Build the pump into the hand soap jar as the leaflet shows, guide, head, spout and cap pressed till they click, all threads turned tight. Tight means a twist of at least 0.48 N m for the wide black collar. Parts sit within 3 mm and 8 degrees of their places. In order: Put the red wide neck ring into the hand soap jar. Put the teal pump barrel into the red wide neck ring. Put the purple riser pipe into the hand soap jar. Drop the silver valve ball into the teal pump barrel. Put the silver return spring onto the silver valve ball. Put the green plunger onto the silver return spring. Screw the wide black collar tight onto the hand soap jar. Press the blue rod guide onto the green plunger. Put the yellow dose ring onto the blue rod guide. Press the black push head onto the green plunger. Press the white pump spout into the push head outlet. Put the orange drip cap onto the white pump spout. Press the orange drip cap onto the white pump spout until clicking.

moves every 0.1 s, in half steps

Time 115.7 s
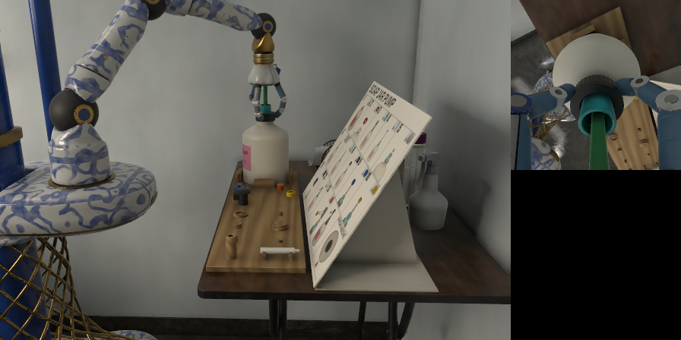C517 R507564605501600501556500417050t500467645i534513645m475517643e434485573

hold
R502504500
Rt500528488i464481481m532483483
hold
hold
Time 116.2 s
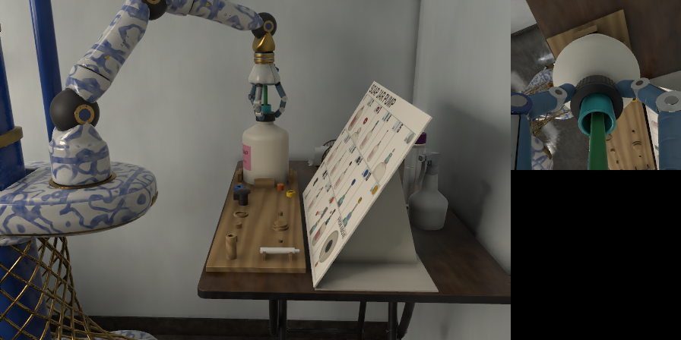C517 R508564605501600501562500422050t500467645i532515645m473516644e434485573

R502508500500504500500
R502514500500510500500i464480480m533484482
R502518500500516500500
R502524500500522502500
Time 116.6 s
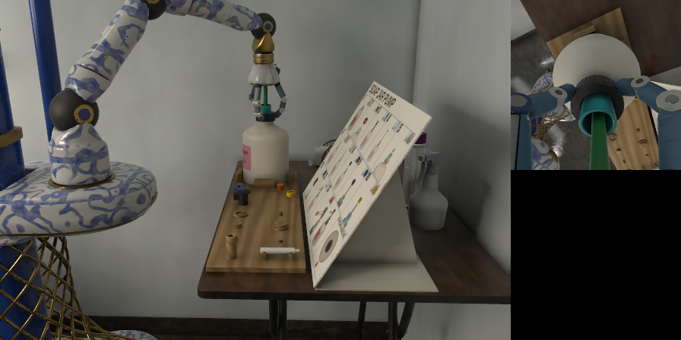C517 R507564605501600502555501417050t500467645i534513645m476518643e434485573

R504528499500526502500i461484480m529480483
R504530501498528502500
R506532501498530502500
R506532501498532502500i458486481m525478485
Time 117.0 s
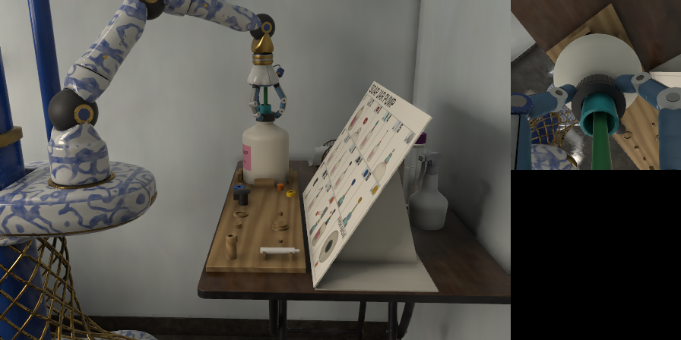C517 R507565605502600502539502408051t500468644i537510644m480521642e433485574

R508534500498526502500
R508534500496518503500
R508534498496514503500
R506504501500500500500
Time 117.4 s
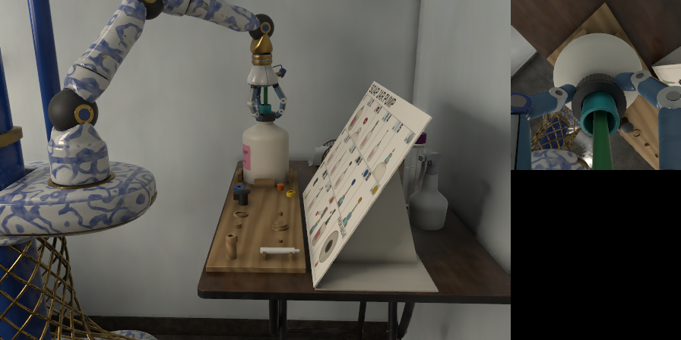C517 R507565605502600503531502405051t500468644i538508644m481521642e433485574

hold
hold
hold
hold
R506504501t500524490i462484482m523482487
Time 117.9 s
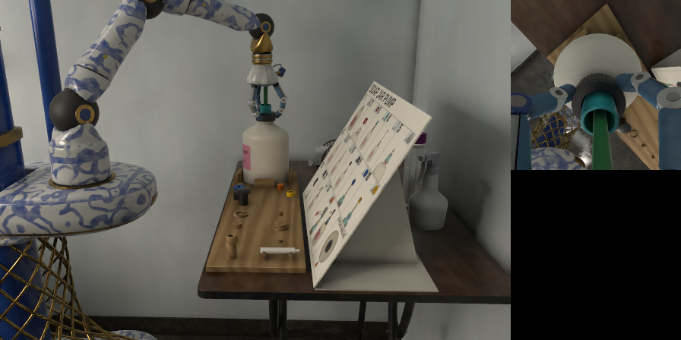C517 R507564605502600502534502406051t500468645i538509645m480521642e432485574

R506500501t500511497i481493496m511490496
Rt500499500i500500501m500499500
R506498501i500501500m499500500
R506492501t500499500i501501500m499500500
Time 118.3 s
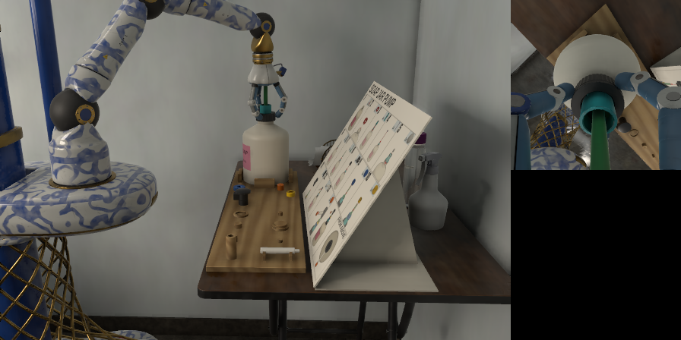C517 R507564605502600502533501405056t500465645i539509645m477523643e432485574

R502482500t500499500i502502500m500500499
R502464500
R502448500t500500499i499500500
R500438500t500499500i498502500m495500501
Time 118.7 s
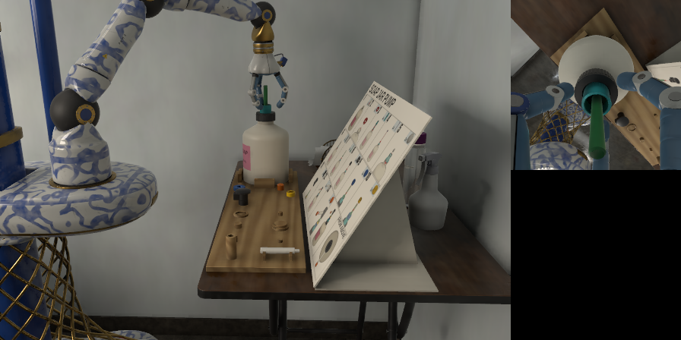C517 R508555605502600502532502405057t500464645i540511645m478522642e432484573

R500430500t500498501i496505501m492499503
R500424500t500497501i496507501m491499503
R498424498500496502500t500497501i497506501m493499502
R489440484500486502500
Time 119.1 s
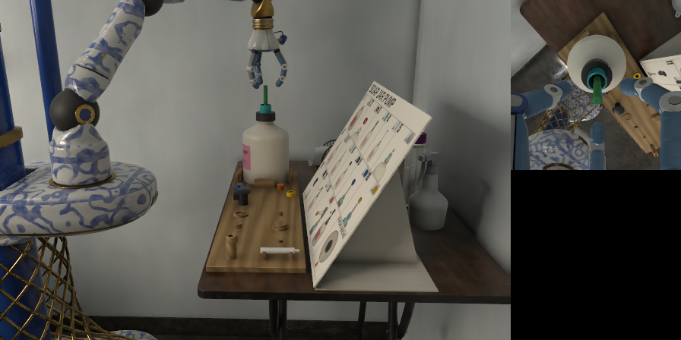C517 R507539605502600503534502406062t500461646i535518646m468521646e432483571

R479460466500472500500i499502500m497499501
R464486446498454500500
R456510436498440500500
R456534436498434500500
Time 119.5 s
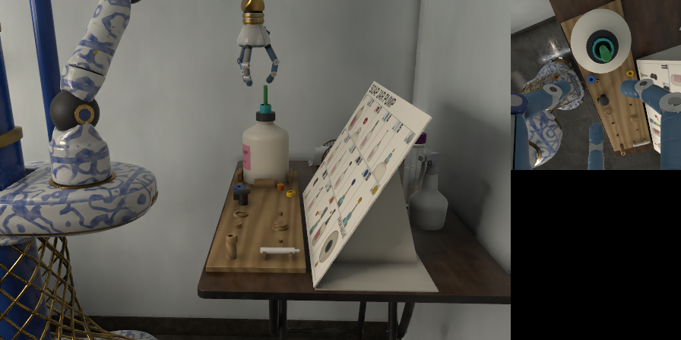C517 R499538593501600503566501425064t500460646i535519646m466520646e424475562

R462554443498434502500
R468570454498434502500
R474578463498434500500
R479582468498434498500
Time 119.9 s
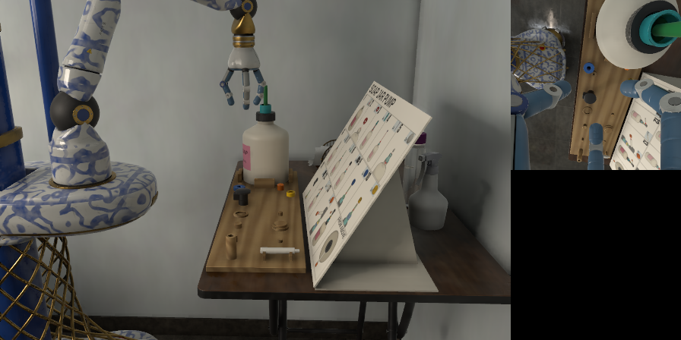C517 R493554583500600502594501466064t500460646i535519646m466520646e419471555

R484586473498434498500
R486588480498434500500
R488588482500434500500
R491590486500434498500
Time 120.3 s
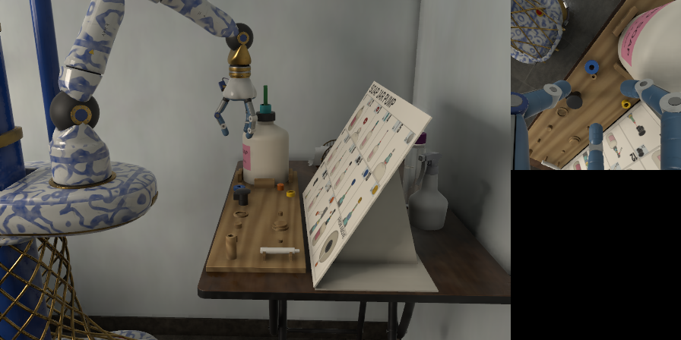C517 R490573579499600501599501516064t500460646i535519646m466520646e422472555

R492590489500434498500
R492590491500434498500
R496588493500434498500
R497584495500434498500e542524514
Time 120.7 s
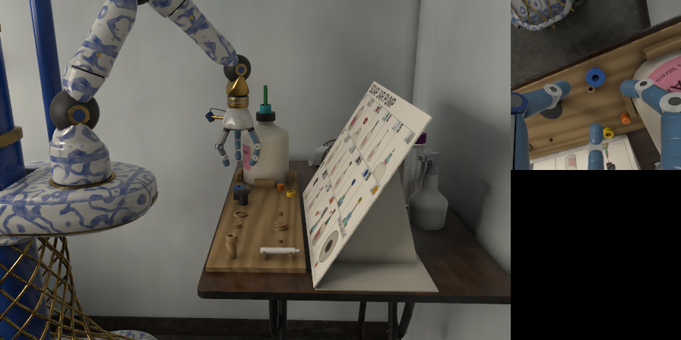C517 R489593577500600500578501562064t500460646i535519646m466520646e430476557

R497574496500438498500
R498554498500454498500
R500534500500472498500
R500516500
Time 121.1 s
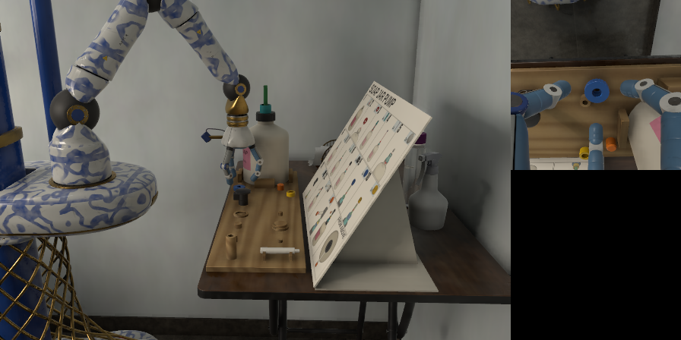C517 R488604577500600499556500583064t500460646i535519646m466520646e437481559

R500504500500498500500
hold
hold
R500510500t500502500i498499500m502499500
R500522502t500504500i496498500m504497500
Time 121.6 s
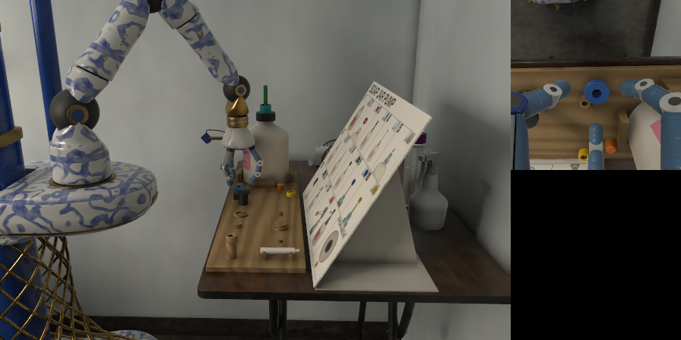C517 R488605577500600499556500583063t500460646i534519646m466520646e438481559

R500530502t500504500i496498500
R500530500t500504500i496498500m504498500
R500522500t500504500i496498500m504498500
R500512500t500502500i496498499m504498499
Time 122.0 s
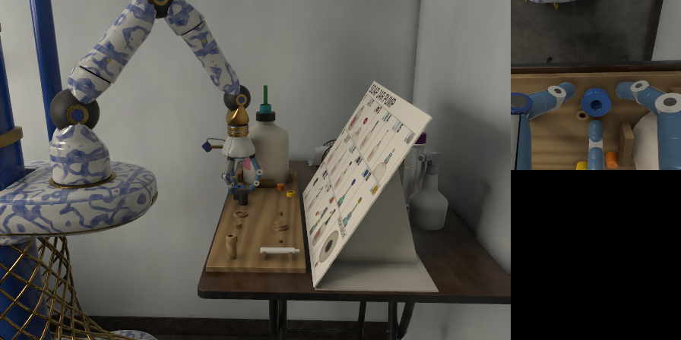C517 R489611577500600499556500583052t500466646i530517646m471517646e442485560

Rt500511497i485491495m515491495
Rt500502500i497498500m503498500
Rt500509498i489494497m511494497
Rt500496502i507504503m493504503
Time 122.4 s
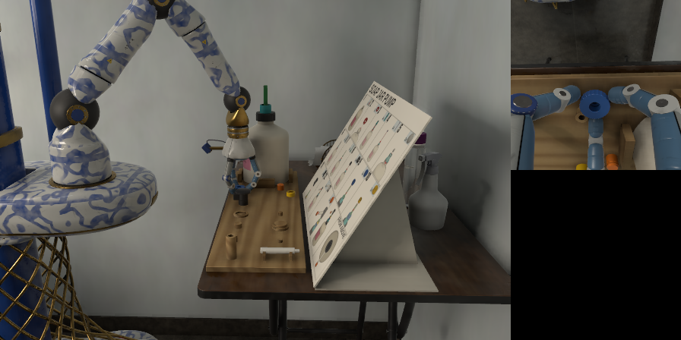C517 R489612577500600499556500583035t500472645i521512645m479512645e442485560

Rt500499501i502501502m498501502
Rt500499501i501501501m499500501
Rt500505499i493496498m507496498
Rt500501500i499499500m501499500
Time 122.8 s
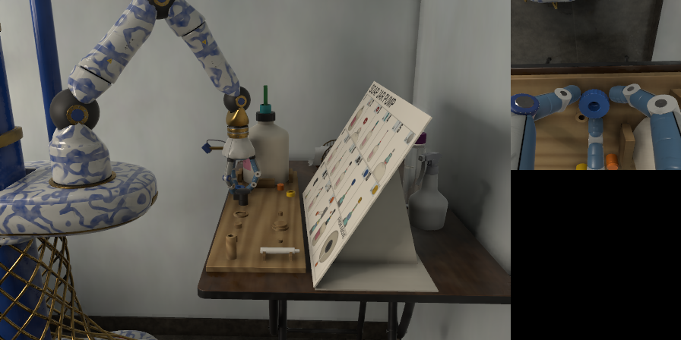C517 R489612577500600499556500583034t500473646i521512646m479512646e442485560

Rt500503501i497499501m502499501
Rt500500501i500500501m500500501
Rt500504499i495497498m505497498
Rt500506497i492495496m508496496
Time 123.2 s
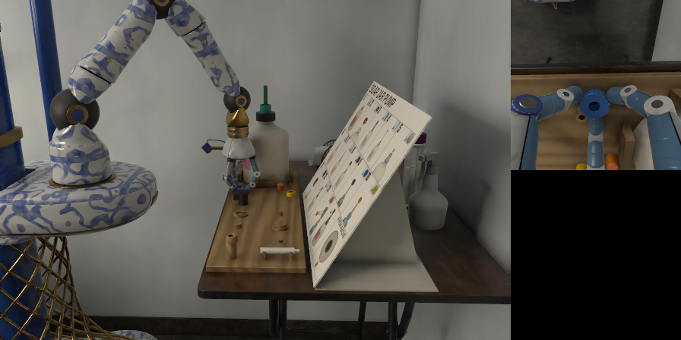C517 R489612577500600499556500583030t500475646i519511646m481511646e442485560

Ri493496497m507496497
Rt500506498i493496497
Rm507496498
R500496500
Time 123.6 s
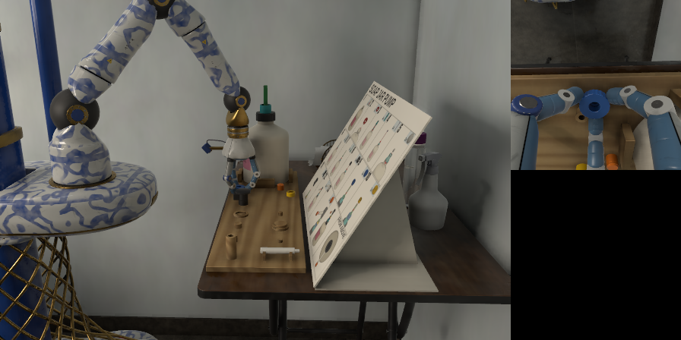C517 R489612577500600499556500583029t500476646i519511646m481511646e442485560

R500490500
R500484500
R500478500
R500464500
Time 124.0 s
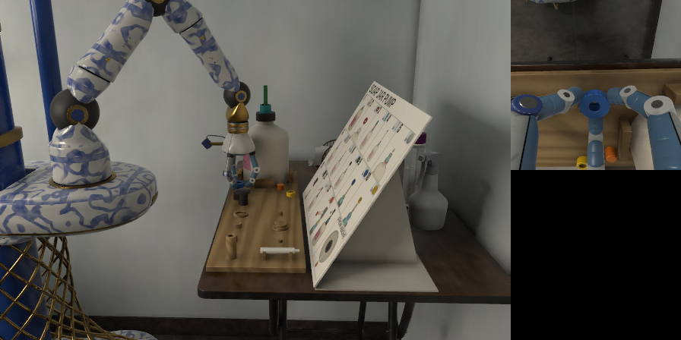C517 R489607577500600499556500583029t500476646i519511646m482511646e440483560

R501446504
R503424505
R506406509
R509398512
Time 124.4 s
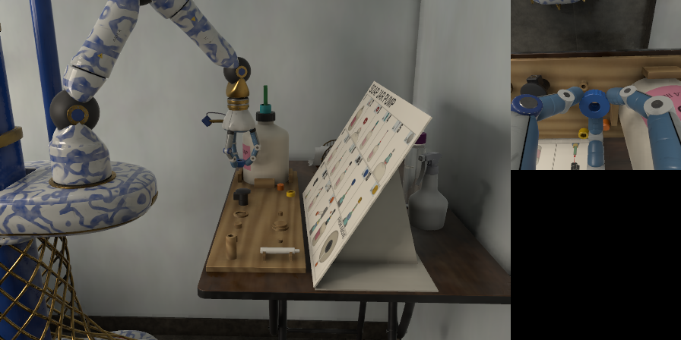C517 R489592579501600499556500583029t500476646i519511646m482511646e432477556

R511396514500498502500
R512396518
R514398520
R517400523
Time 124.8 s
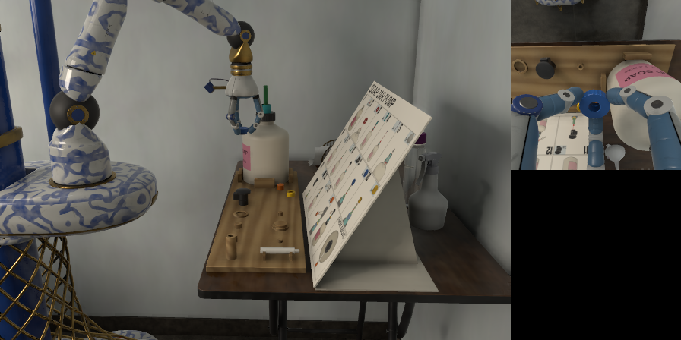C517 R492567583501600499556500583029t500476646i519511646m482511646e424473553

R520400527
R523402530
R526406536
R532410545
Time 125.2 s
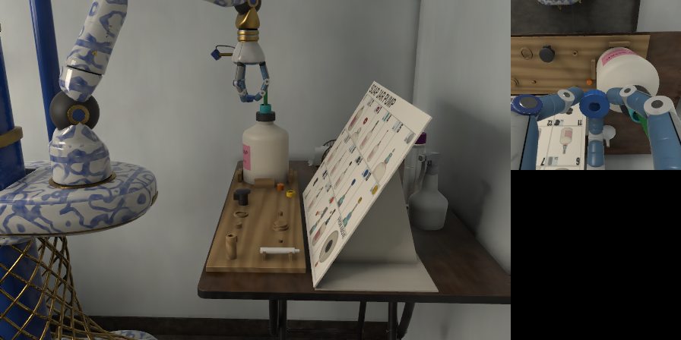C517 R497546590501600499556500583029t500476646i519511646m482511646e424473554

R537420552
R543444561
R546468566
R535494552
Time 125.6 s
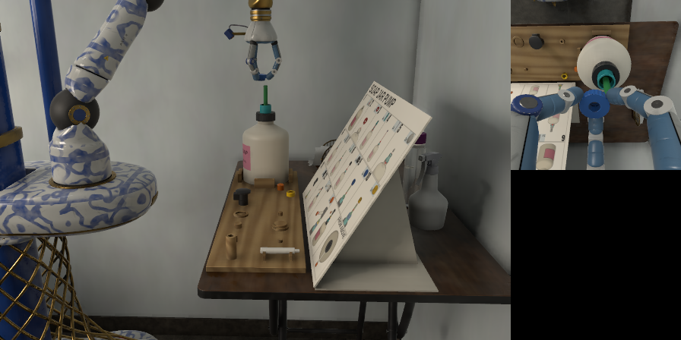C517 R506535602500600499556501583029t500476646i519511646m482511646e435480562

R521514530
R511512514
hold
hold
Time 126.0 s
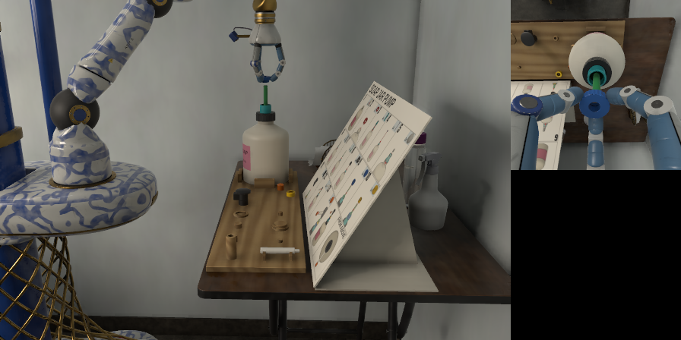C517 R508536605500600499556501583029t500476646i519511646m482511646e438484565

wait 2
R502502502i494495498m507496497
R503504504
R503508504
R500508502
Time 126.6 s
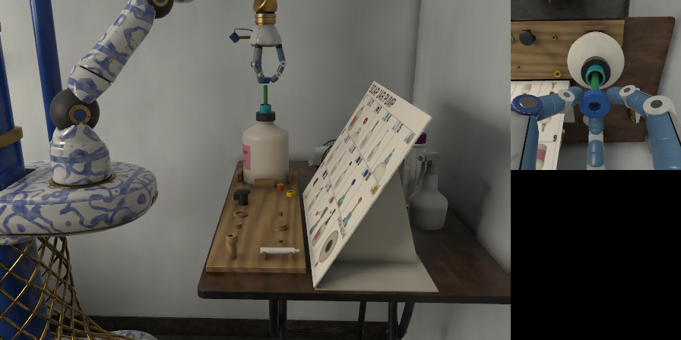C517 R509538606500600499556500583029t500475646i519511646m482511646e439484565

R500508500
R500508500
R500508500
R500508498
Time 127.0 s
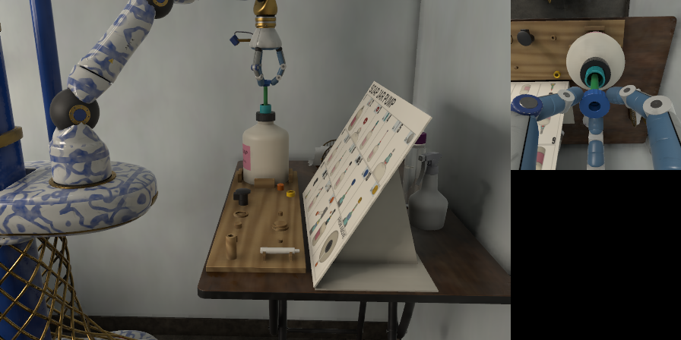C517 R509539606500600499556501583029t500475646i519511646m482511646e439484565

hold
hold
R500500500
hold
R500504500
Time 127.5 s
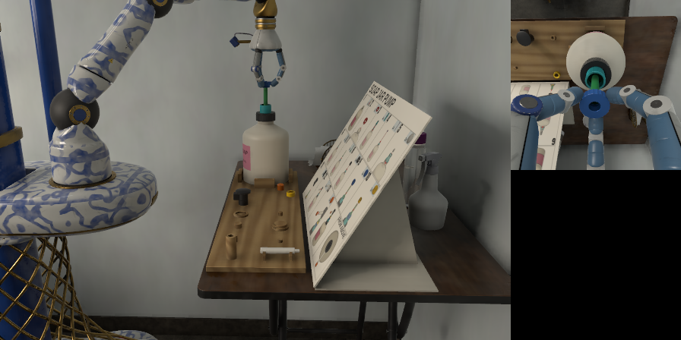C517 R509540606500600499556500583029t500475646i519511646m482511646e439484565

R498522500
R498540500e493498506
R500550500
R500548500i492496497m506495497
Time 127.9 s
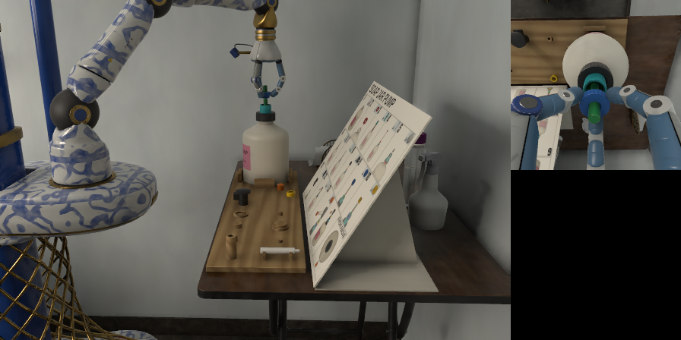C517 R508549606500600499556501583029t500475646i519511646m482511646e438484566

R500532498
R500516498
hold
hold
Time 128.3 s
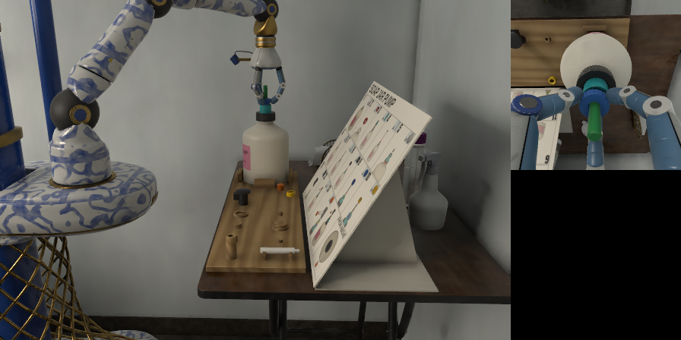C517 R508553606500600499556500583029t500475646i519511646m481510646e438484566

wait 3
Rt500513495i485490492m516491492
R500500500t500523489i473483482m527485482
Rt500529484i467480474m534481474
hold
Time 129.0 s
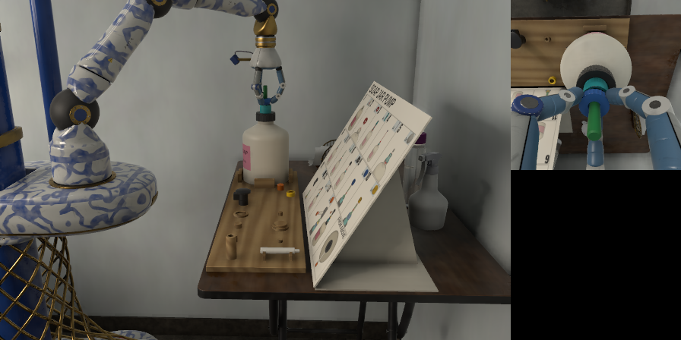C517 R509553606500600499556500583027t500476646i518510646m483509645e438484566

Ri467480474
Rm532482475
R500500500
R500502500
R500504500
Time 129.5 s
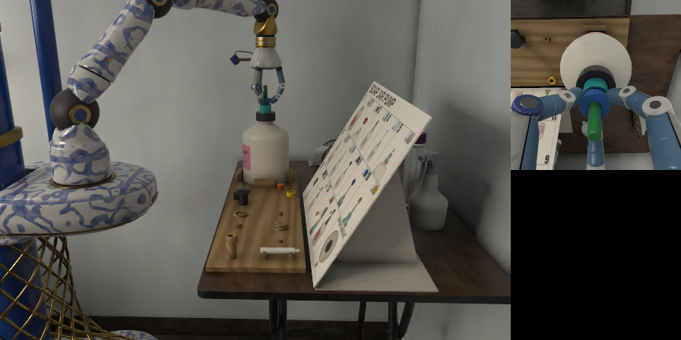C517 R509553606500600499556500583026t500477645i518511646m483509645e438484566

R500508500
R500512500
R500512500
R498512498
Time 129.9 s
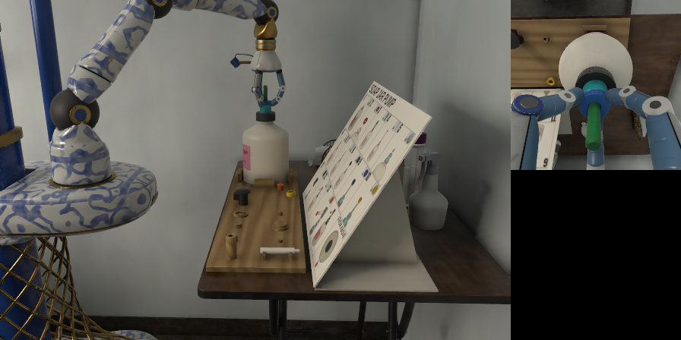C517 R509555606500600499556500583026t500477645i518511645m483509645e438484566

R498516498
R500520500
R500524500i468478474
R500526500i467480475
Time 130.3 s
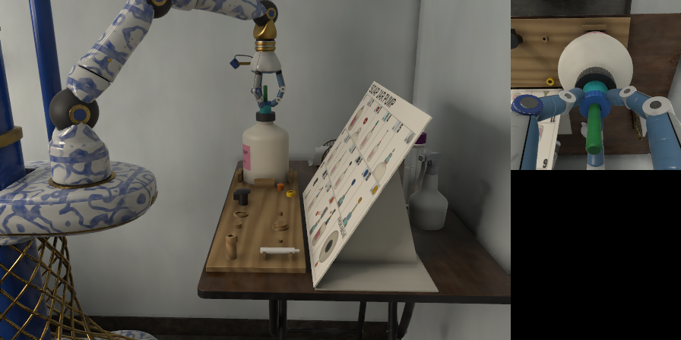C517 R509556606501600500556500583026t500478645i517511645m483510645e438484566

hold
hold
R500512500t500514494i482488490m518489490
R500500500t500499500i500499500m501500500
R500500500i501500500m499500500
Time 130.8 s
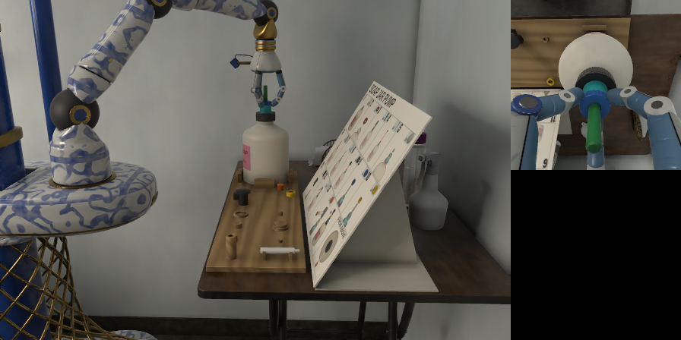C517 R509555606500600499556500583029t500476645i519512646m482511645e438484566

R500500500t500499500m499500500
R500492500t500499500i501501500m499500500
R500482500
R500464498m500501500
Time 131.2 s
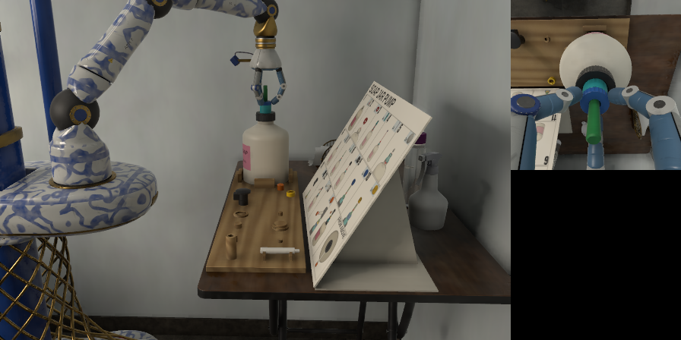C517 R508552606500600499556500583032t500474645i520513646m480511646e438484566

R500450498t500500499
R500436500t500499500i503501500m497502500
R502428500t500499501i504501501m496502501
R506430489500504500500t500498502m496502501
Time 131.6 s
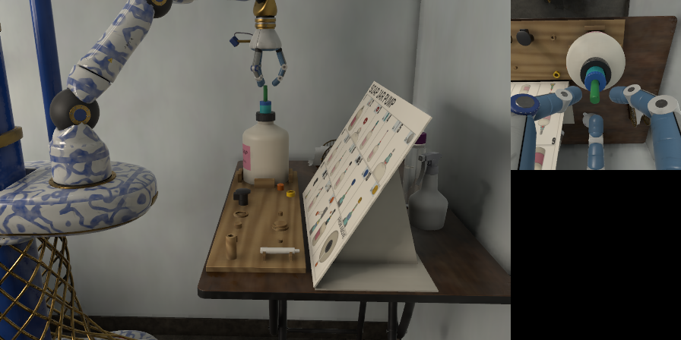C517 R509538605501600500556500583037t500473646i523514646m478513646e438484565

R511444473500508500500
R517480454500512500500i502500500
R524520440500514502500t500499500
R525556436500516502500m499500500
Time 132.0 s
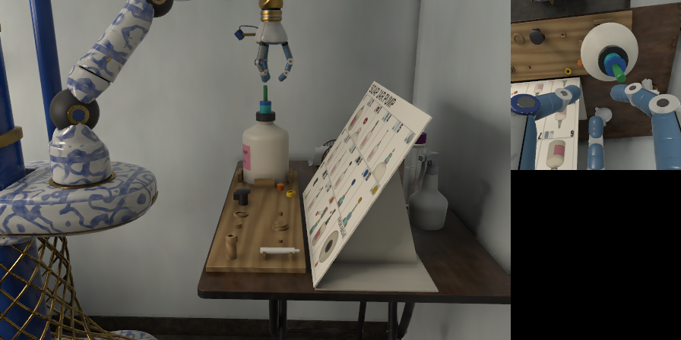C517 R513537595500600500564500577040t500472647i525514646m476514646e440484562

R524580440500518500500
R521590445500518498500
R520594449500516498500
R517598456500516500500
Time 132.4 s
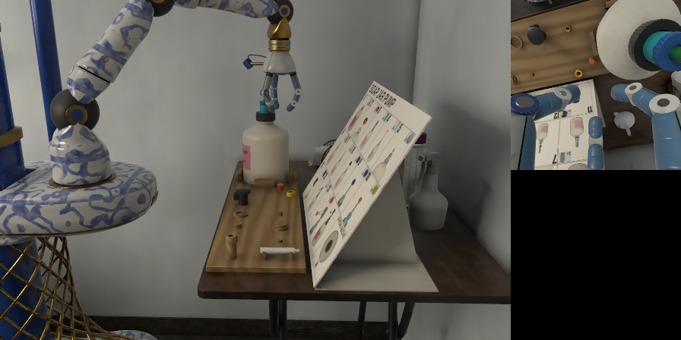C517 R518557583500600500573500568041t500471647i525514646m475514646e441483558

R516600460500518500500
R514602460500518498500
R513600465500516498500
R512602467500516500500e530528506
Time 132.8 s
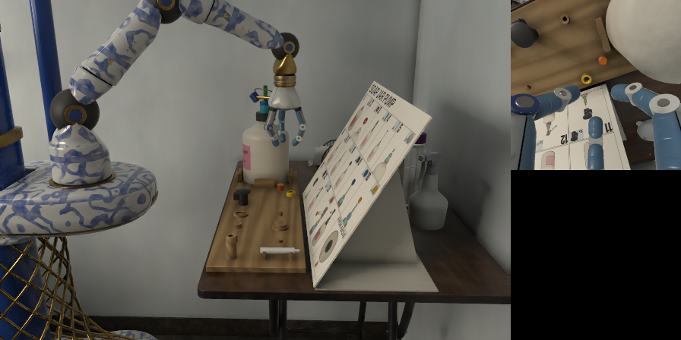C517 R521580575500600500581500558041t500471647i525514646m475514646e447487557

R512604469500518500500
R510602471500518498500
R509594474500516498500
R507570482502512498500
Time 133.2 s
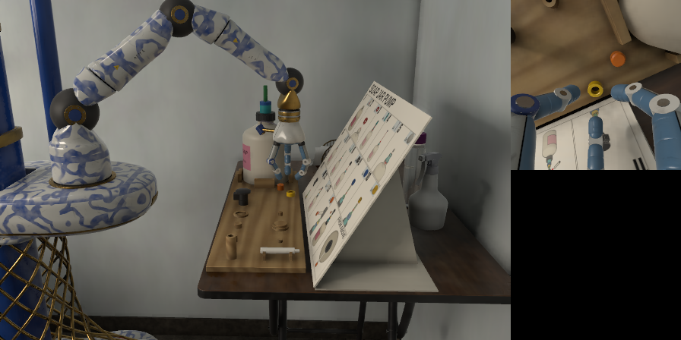C517 R523601569499600500588501548041t500471647i525514646m475514646e454496558

R504546491
R501522496500502498500
hold
R498498500500500500500
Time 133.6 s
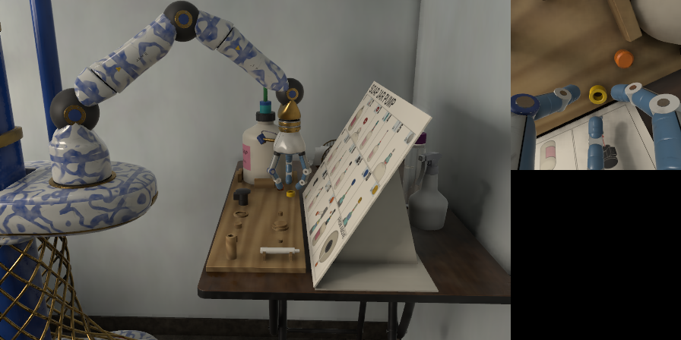C517 R524606568500600500589500546041t500471647i525514646m475514646e456498558

hold
R502500502
R506502501t500504499i495498499m505498499
R508504500t500501500i499500500m501500500
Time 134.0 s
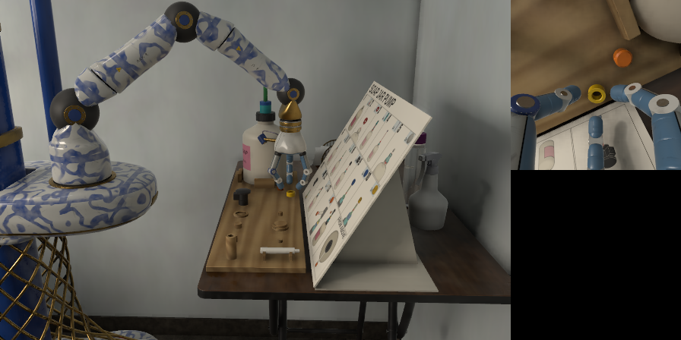C517 R524606568500600500589500546037t500473646i523513646m477513646e457499558

R506510499t500503499i495498499m504498499
R502516500t500499501i501501501m499501501
R500522500
R500524500
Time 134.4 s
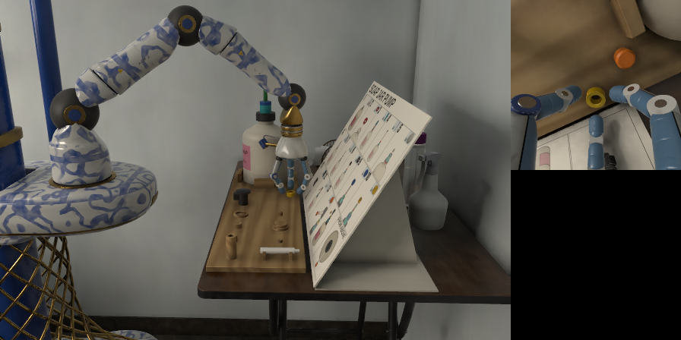C517 R525610568500600500589500546038t500473647i523513647m477514647e459501558

R500518500m499500500
R498512500
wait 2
R500502500
Rm499500500
Rt500504500i497498500m502498500
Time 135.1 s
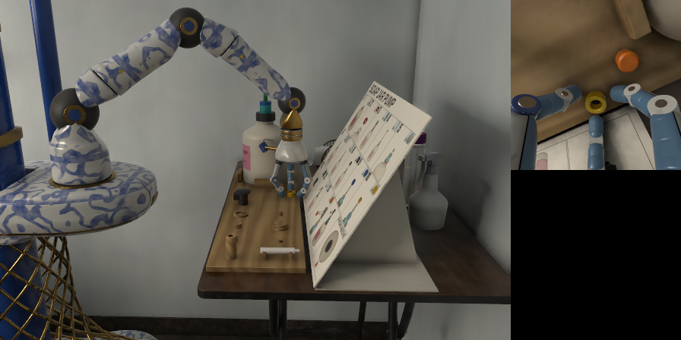C517 R525612568500600500589500546038t500473647i523514647m477514647e459502558

Rt500509500i492495500m507496500
Rt500505499i497498499m503498499
Rt500506498i494496498m506497498
Rt500506498i494496497m506497498
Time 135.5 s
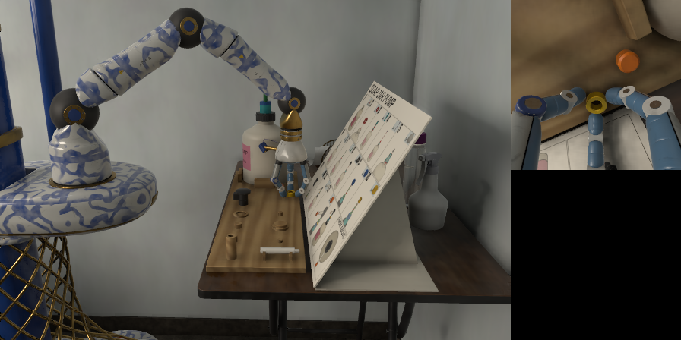C517 R525612568500600500589500546027t500479646i518511646m481511646e459502558

hold
R500498500
Rm503498499
R500498500
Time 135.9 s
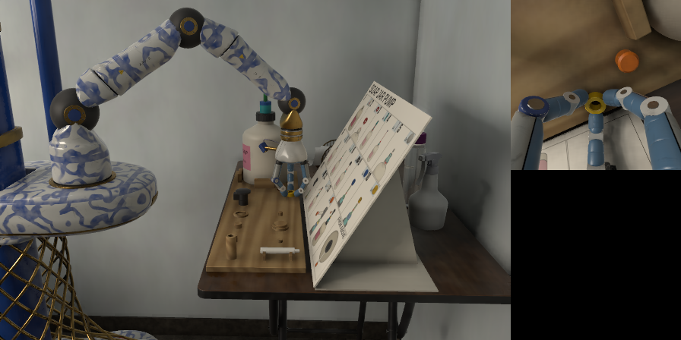C517 R525612568500600500589500546021t500482646i515509645m484509645e459502558

hold
hold
hold
R500492500
R500480500
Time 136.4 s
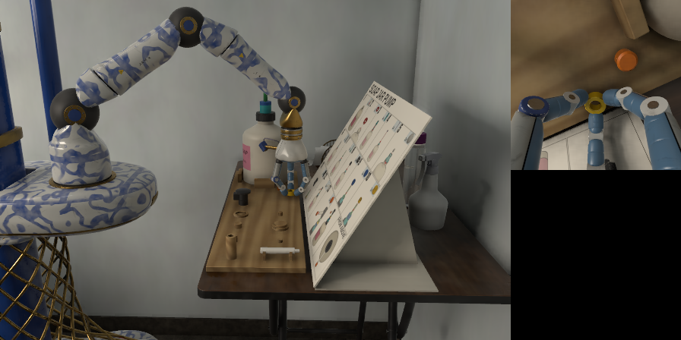C517 R525610569500600500589500546021t500481646i515509645m484509645e459502558

R498462502500498500500
R497446505500494500500
R496426511500488500500
R493408518500484500500
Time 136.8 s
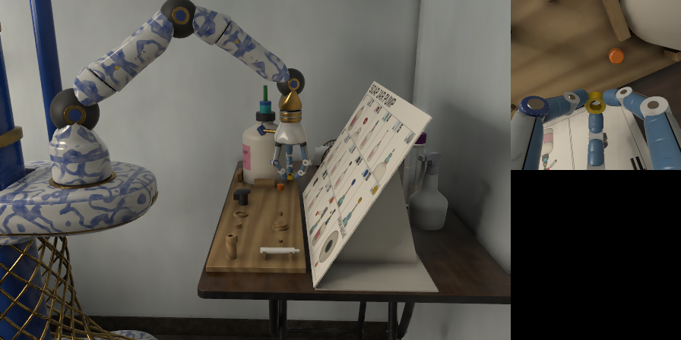C517 R524597570500600500586499552021t500481646i515509645m484509645e455496557

R490398522500482500500
R489396525500482502500
R488398529500484502500
R486400533500484500500
